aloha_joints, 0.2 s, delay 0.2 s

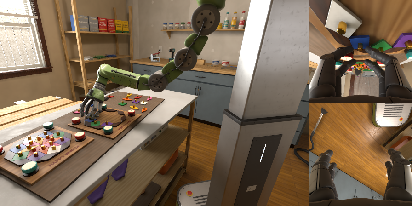R joints 44 -39 84 72 106 164 -28, 315 -424 148, 0 0 -100, 0 100 0, 126, tips 18 -74 147, 18 74 147, -18 74 147, -18 -74 147. L joints 63 23 13 65 110 110 126, 201 739 56, -43 40 -81, -68 -74 0, 27, tips 19 18 146, 18 -25 146, -18 -18 146, -18 18 146. Torso joints 764. Base. Camera -613 558 442, 91 -19 -37, -20 -98 2
[1.092, 0.393, 0.223, 1.143, 1.922, 1.913, 2.203, 0.21, 0.019, 0.018, 0.146, 0.018, -0.025, 0.146, -0.018, -0.018, 0.146, -0.018, 0.018, 0.146, 0.772, -0.674, 1.472, 1.262, 1.846, 2.861, -0.496, 1.00, 0.018, -0.074, 0.147, 0.018, 0.074, 0.147, -0.018, 0.074, 0.147, -0.018, -0.074, 0.147, 0.764, 0.000, 0.000, 0.000]

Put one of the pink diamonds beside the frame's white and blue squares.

[1.091, 0.428, 0.257, 1.135, 1.974, 1.925, 2.042, 0.17, 0.019, 0.019, 0.146, 0.018, -0.019, 0.146, -0.018, -0.018, 0.146, -0.018, 0.018, 0.146, 0.771, -0.674, 1.472, 1.262, 1.846, 2.861, -0.496, 1.00, 0.018, -0.074, 0.147, 0.018, 0.074, 0.147, -0.018, 0.074, 0.147, -0.018, -0.074, 0.147, 0.764, 0.000, 0.000, 0.000]
